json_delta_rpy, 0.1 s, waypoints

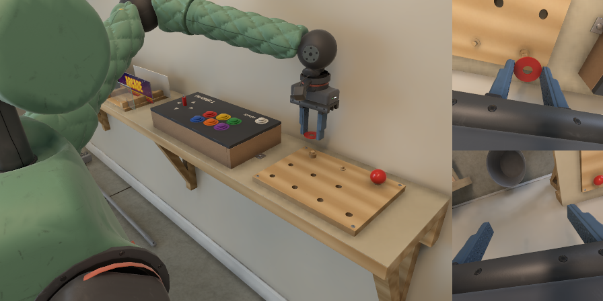R 657 -341 319, 0 0 -100, 0 100 0, 110. L 693 95 86, 0 0 -100, -7 100 0, 39. Camera 60 -426 491, 50 72 -49, 80 -60 -7

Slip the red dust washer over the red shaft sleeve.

{"right": {"position": {"x": -0.1, "y": 0.2, "z": 0.1}, "rotation": {"roll": -0.1, "pitch": -0.1, "yaw": 0.0}}, "left": {"position": {"x": -9.4, "y": 32.1, "z": 36.0}, "rotation": {"roll": -0.1, "pitch": 0.1, "yaw": 0.1}, "grip": 0.28}}
